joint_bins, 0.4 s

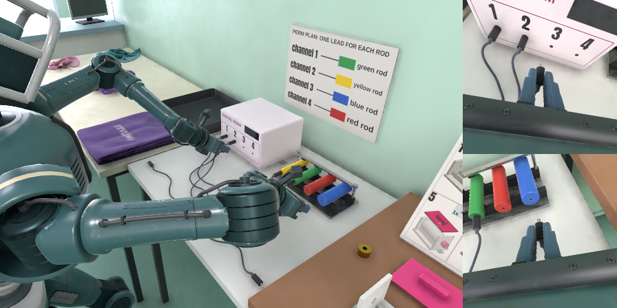R joints 100 38 -127 95 -147 48 99, 636 -227 870, 78 -8 -62, -10 -100 1, 12. L joints 100 26 -126 93 -144 56 105, 633 155 871, 78 10 -62, 12 -99 -1, 13. Torso joints 341. Base. Camera 73 -695 1481, 48 70 -53, 82 -57 -1

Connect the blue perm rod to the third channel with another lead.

117 128 138 110 128 105 106 0 124 126 126 111 126 101 113 0 125 128 128 128
